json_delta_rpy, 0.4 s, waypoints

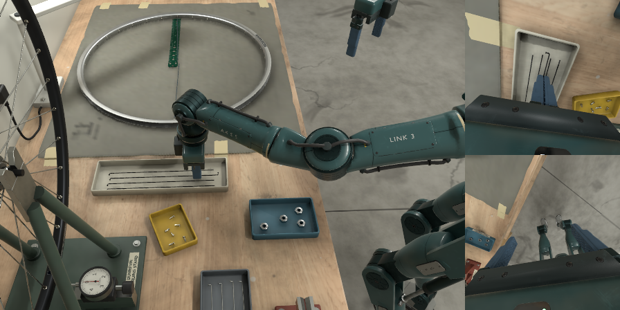R 412 64 263, 0 0 -100, 0 -100 0, 110. L 562 500 28, -1 0 -100, -70 71 1, 1. Camera 53 930 796, 46 -51 -73, -74 -68 0

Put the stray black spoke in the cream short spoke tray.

{"right": {"position": {"x": -0.1, "y": 0.0, "z": 0.1}}, "left": {"position": {"x": 0.2, "y": -0.3, "z": -7.8}, "grip": 0.00}}
